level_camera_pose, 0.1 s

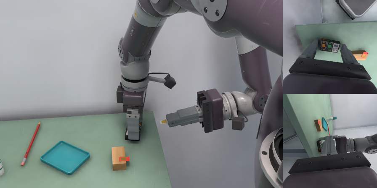R 74 479 633, -97 17 -17, -16 -99 -4, 0. L -16 544 697, 0 100 -1, -11 -1 -99, 76. Camera 572, 0 54 84, 100 0 0
R519620408403517483484401496000 L496636424500600499489499401076

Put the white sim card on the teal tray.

R518620408403517483483401496000 L495628422
